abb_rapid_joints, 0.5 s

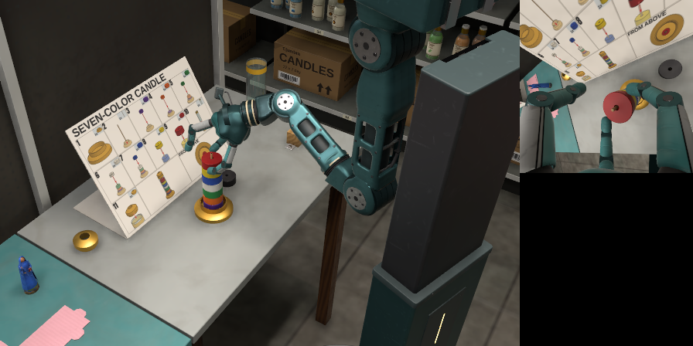R joints -3 -9 124 54 -61 127, 440 154 183, 40 41 -82, -49 -66 -57, 69, tips 0 -43 152, 37 21 152, -37 21 153. Torso joints 812. Base. Camera -552 796 1114, 59 -48 -64, -62 -78 1
MoveAbsJ [-3.1,-9.1,123.8,53.8,-60.7,126.6], vmax, fine, tool0;
g_MoveTo 69.1;
Set_thumb [0.0,-43.4,152.5];
Set_index [37.0,21.3,152.3];
Set_middle [-36.7,21.2,152.6];
Set_torso [812.2];
Set_base [0.0,0.0,0.0];

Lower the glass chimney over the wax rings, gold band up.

MoveAbsJ [-2.0,-3.7,132.6,48.0,-69.9,139.2], vmax, fine, tool0;
g_MoveTo 78.3;
Set_thumb [0.0,-47.5,152.5];
Set_index [41.3,23.4,152.8];
Set_middle [-41.0,23.5,152.7];
Set_base [0.2,0.0,0.0];
